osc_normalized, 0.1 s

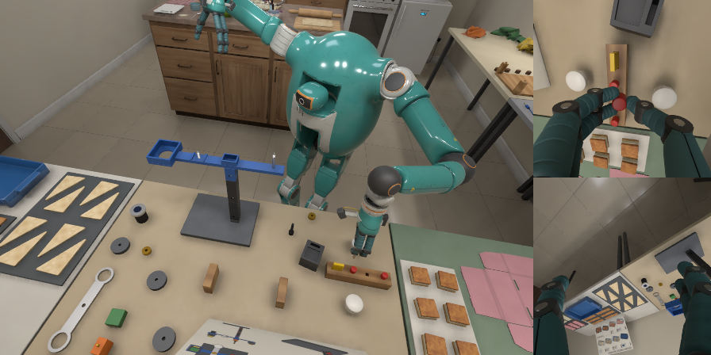R 329 -334 454, 27 -2 -96, 9 100 0, 126, tips 0 -75 146, 12 74 147, -12 74 147. L 477 404 135, 14 10 -98, -87 -45 -17, 7, tips 0 12 145, 12 -11 146, -12 -12 146. Base. Camera 945 427 805, -54 -42 -73, -65 76 4

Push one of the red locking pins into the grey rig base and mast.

[0.000, 0.000, 0.000, 0.000, 0.000, 0.000, -1.00, 0.000, 0.000, 0.000, 0.000, 0.000, 0.000, 0.000, 0.000, 0.000, 0.001, -0.105, 0.000, 0.087, -0.031, -0.231, 1.00, 0.000, 0.000, 0.000, 0.000, 0.000, 0.000, 0.000, 0.000, 0.000, 0.000, 0.000, 0.000]
